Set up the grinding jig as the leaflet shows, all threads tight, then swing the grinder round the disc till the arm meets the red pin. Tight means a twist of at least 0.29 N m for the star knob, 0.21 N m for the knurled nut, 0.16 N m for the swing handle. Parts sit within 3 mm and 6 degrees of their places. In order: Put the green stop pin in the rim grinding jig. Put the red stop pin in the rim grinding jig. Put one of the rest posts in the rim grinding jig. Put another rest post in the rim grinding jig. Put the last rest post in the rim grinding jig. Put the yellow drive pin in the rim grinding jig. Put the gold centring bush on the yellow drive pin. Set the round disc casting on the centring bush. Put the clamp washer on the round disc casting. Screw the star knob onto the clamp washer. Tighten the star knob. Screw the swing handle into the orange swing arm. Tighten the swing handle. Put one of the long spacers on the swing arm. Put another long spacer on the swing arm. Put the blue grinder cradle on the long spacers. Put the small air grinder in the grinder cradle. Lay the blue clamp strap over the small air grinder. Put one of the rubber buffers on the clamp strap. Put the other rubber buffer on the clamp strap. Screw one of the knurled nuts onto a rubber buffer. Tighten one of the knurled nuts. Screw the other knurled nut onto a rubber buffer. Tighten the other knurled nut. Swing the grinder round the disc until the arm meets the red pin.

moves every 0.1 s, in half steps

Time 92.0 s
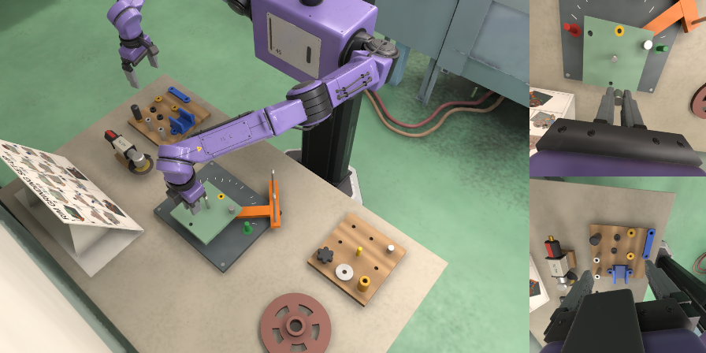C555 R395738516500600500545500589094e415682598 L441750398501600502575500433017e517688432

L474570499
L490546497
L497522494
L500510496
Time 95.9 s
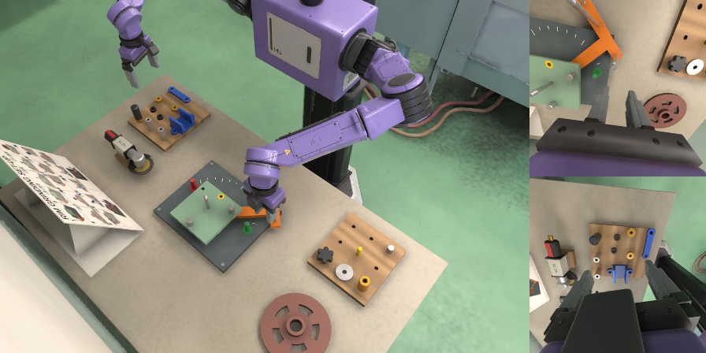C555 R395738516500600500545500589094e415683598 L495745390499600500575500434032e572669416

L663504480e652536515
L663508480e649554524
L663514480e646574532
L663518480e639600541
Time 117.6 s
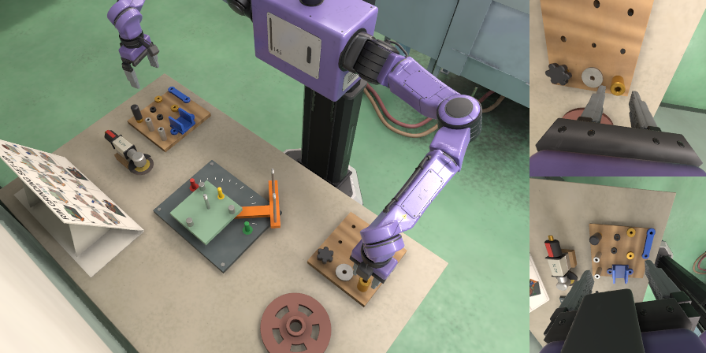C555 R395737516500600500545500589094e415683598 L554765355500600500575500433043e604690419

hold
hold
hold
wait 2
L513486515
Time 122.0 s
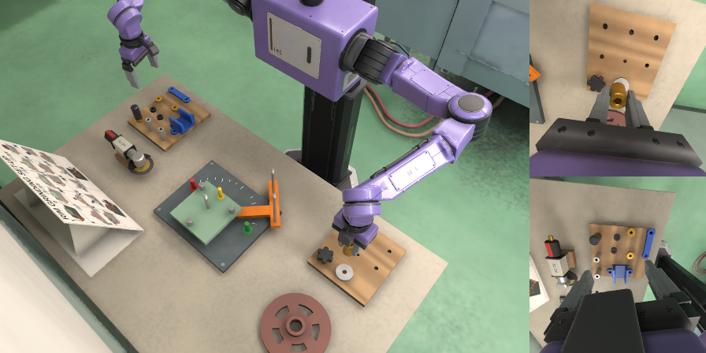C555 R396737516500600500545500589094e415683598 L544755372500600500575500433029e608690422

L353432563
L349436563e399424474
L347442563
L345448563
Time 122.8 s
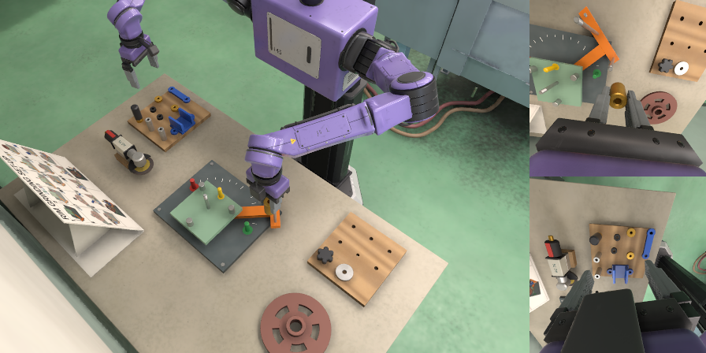C555 R395737516500600500545500589094e415682598 L491735394501600500575499433029e570668417

L342474566e358484526
L342484566e355496534
L344496565e355512540
L361512560
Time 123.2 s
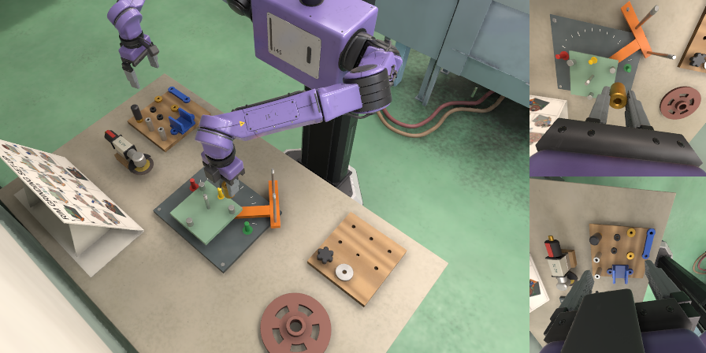C555 R395738516500600500545500589094e415683598 L465732404501600500575499433029e545666422

L390530547
L429538531
L463534516
L486522505
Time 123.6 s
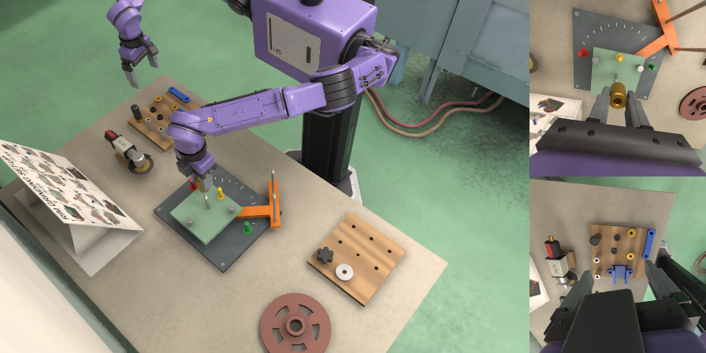C555 R395738516500600500545500589094e415683598 L450737411501600500575499433029e531671427

hold
hold
hold
hold
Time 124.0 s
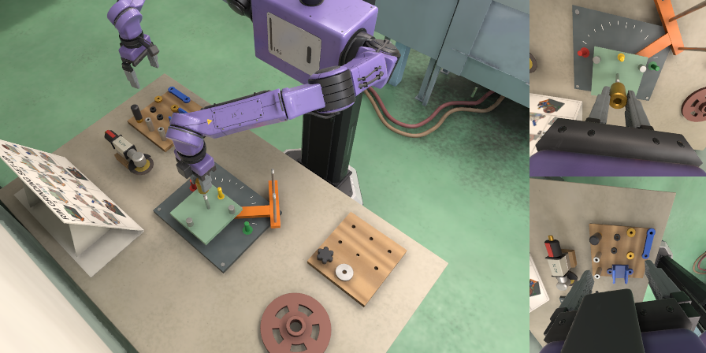C555 R395738516500600500545500589094e415683598 L449739411500600500575500433029e531672427

hold
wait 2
L500510500
L500522500
L500532502
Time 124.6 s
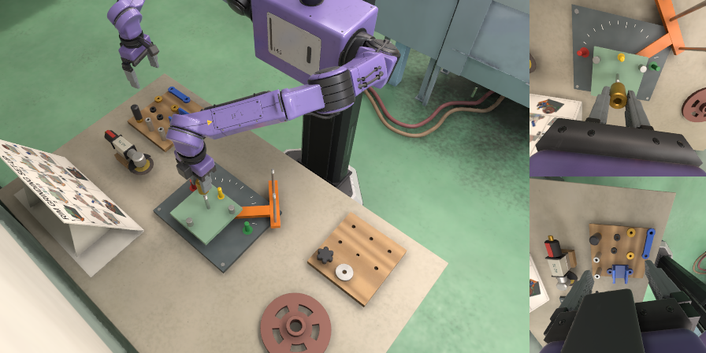C555 R395737516500600500545500589094e415683598 L449740411500600500575500433029e530672427

L500532502
L500526500
L500522500
L500528500
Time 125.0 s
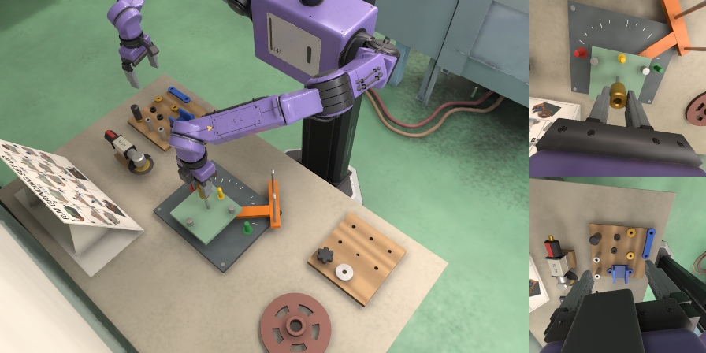C555 R395738516500600500545500589094e415683598 L449745411500600500575500433029e530674427

L502540502e499522490
L502556502
L502566500
L500568500
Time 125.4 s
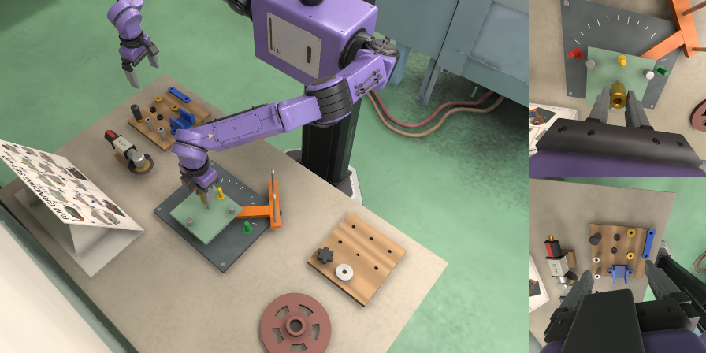C555 R395737516500600500545500589094e415682598 L449754411500600500575500433029e529678425

L500558500
L500540500
L500522502
L500508500
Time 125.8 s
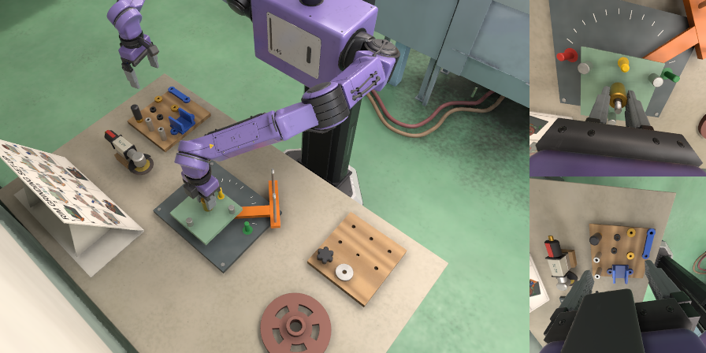C555 R395738516500600500545500589094e415683598 L449762411500600500575500433029e528682425

hold
hold
hold
L502502500500500500515
hold
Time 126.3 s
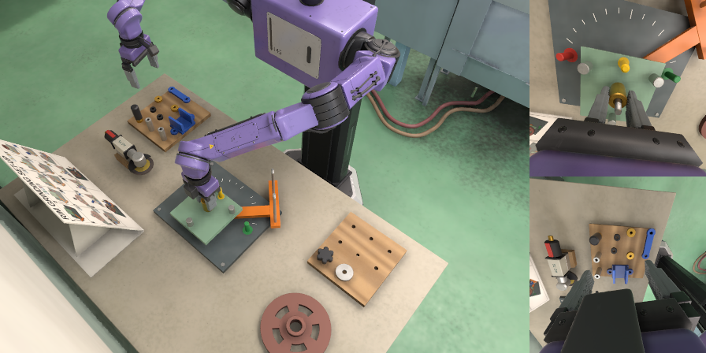C555 R395738516500600500545500589094e415682598 L449763411500600500575500433044e528682425

hold
L500500500
L500488500
L500470500
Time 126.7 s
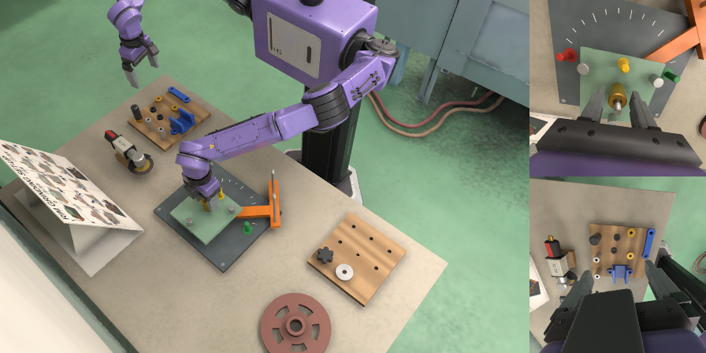C555 R395738516500600500545500589094e415682598 L449762411500600500575500433044e528682425

L508440497500502500500e518474498
L521414492500504500500e533462493
L544396482500508500500
L571390467500514500500
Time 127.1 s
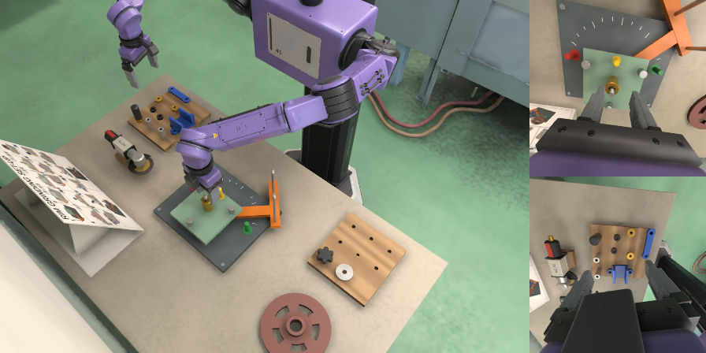C555 R395738516500600500545500589094e415683598 L453748409500600500573500431044e533676424

L594394457500518500500
L612402449502522500500e612456475
L619414446502524500500e616470477
L621428446502524498500e617482481
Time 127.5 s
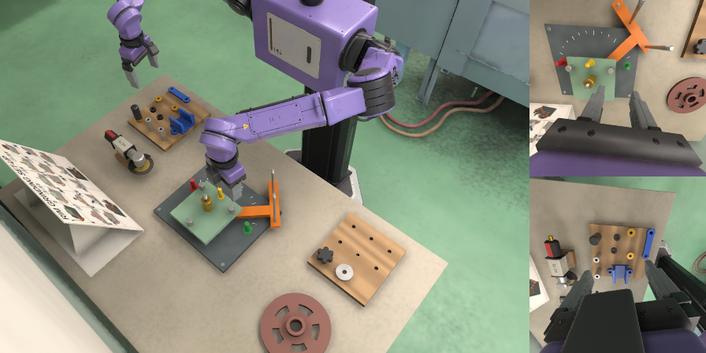C555 R395738516500600500545500589094e415683598 L469733402499600500565501424044e551667420

L612448451500522498500e601490486
L592468459500518498500e581498490
L566488472500512498500e558506492
L538504482502508498500
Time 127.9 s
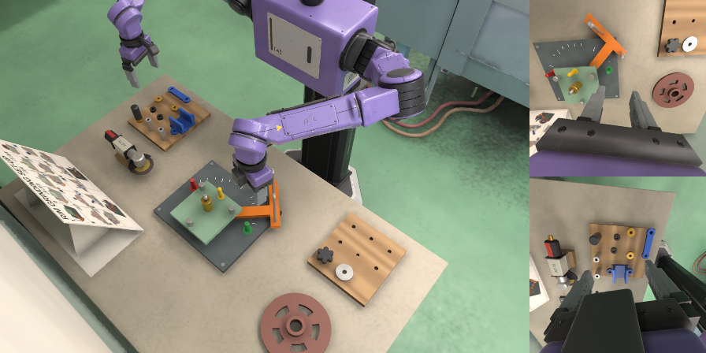C555 R396737516500600500545500589094e415683598 L485726395499600500556500417044e566667418

L519508490
hold
hold
hold
B500500501
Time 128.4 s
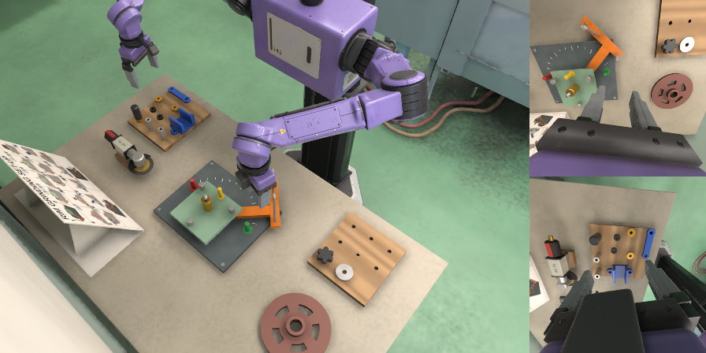C555 R395737516500600500545500589094e415683598 L488727393500600501555501416044e568668417

L500502500 B500500508
B500500520
L502502500 B500500536
R504498496 B500500551
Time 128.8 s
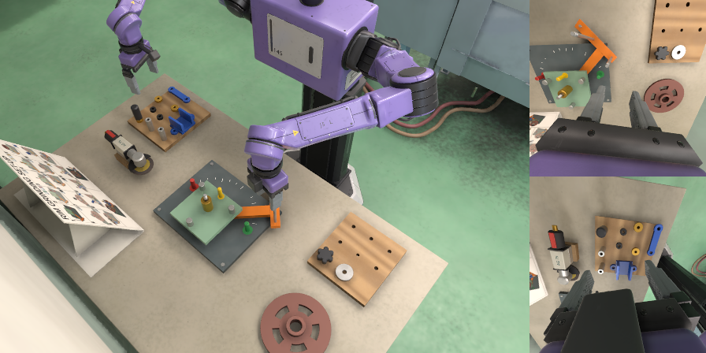C555 R397738507500600500539500592094e412683592 L497728391500600500560500420044e573668419

R504498496 L506500497 B500500563
B500500572
R502500498 B500500577
R500500500500498500500 L502498500 B500500580
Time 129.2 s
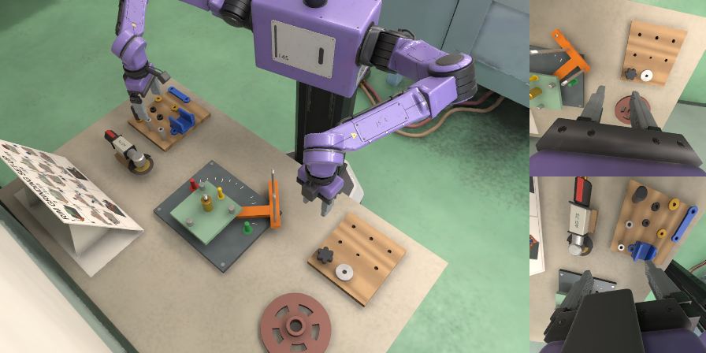C555 R406738480500600500520500598094e404682567 L527728386500600501575500434044e595668429

B500500580
R500500500 B500500576
B500500568
L500500502 B500500557
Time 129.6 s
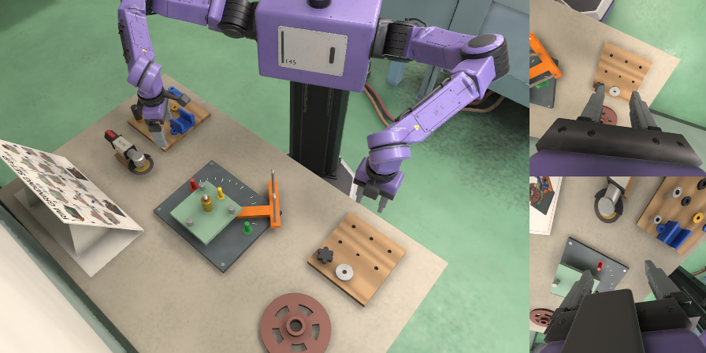C555 R420737454500600500499500600094e400682539 L558728388499600500587501450044e617668444

R498500502 L498500502 B500500545
L496500502 B500500531
B501500515
R496500504500502500500 L494500499 B506500504
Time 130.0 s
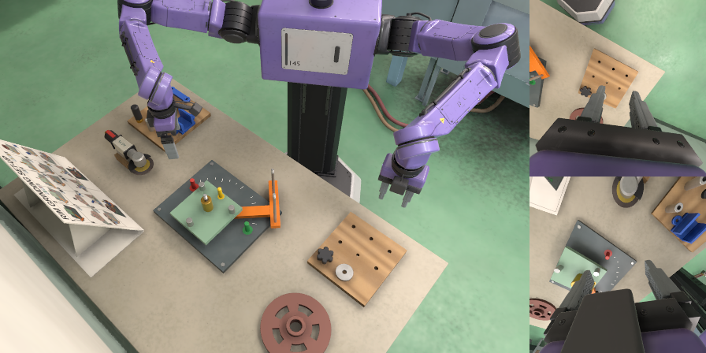C555 R427737446500600500491500600094e401682526 L569728390499600500590501457044e625668452

R496500502 B518500499
L496500496 B534500500
B548500501
B558500502
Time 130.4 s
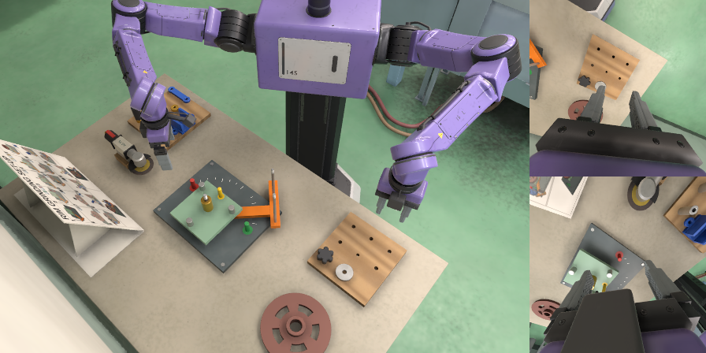C555 R423737433500600500493500600094e398683515 L566727376500600500590500457044e623667441

B563500501
B564500501
B559500501
B551500501
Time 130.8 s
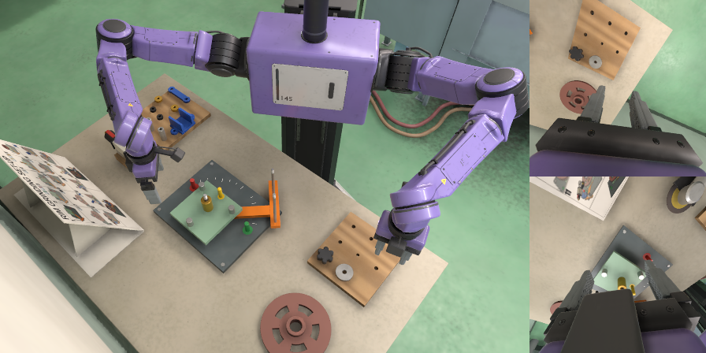C555 R419738408500600500492500600094e394682491 L561728351500600501590501457044e618667416

B539500501
B524500500
hold
hold
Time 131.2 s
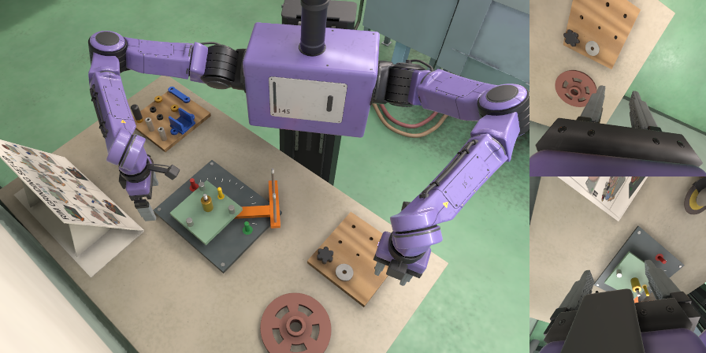C555 R418738399500600501492499600094e392682479 L560728343500600501590501457044e616667406

hold
hold
hold
hold
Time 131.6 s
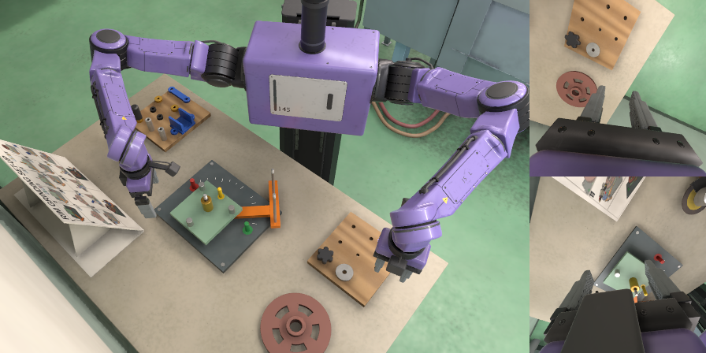C555 R418738400500600500492500600094e392682480 L560728343500600500590500457044e616667406

hold
hold
hold
hold
